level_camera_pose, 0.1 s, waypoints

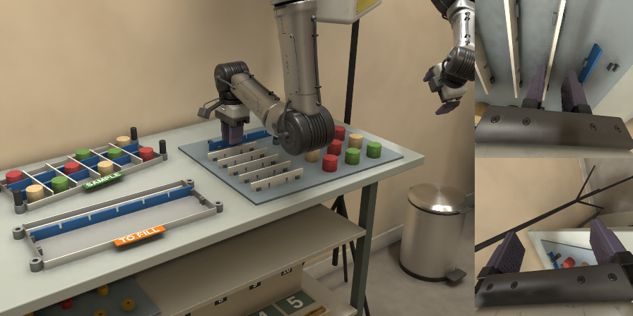R 560 485 1491, -7 69 72, 23 71 -67, 94. L -15 584 1416, 0 100 -1, -55 0 84, 26. Base. Camera 644, 0 42 91, 100 0 0
R640621623493569572523571433094 L496646604500600499445500584026 B500500500

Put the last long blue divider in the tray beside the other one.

L510646621500600500446500584026
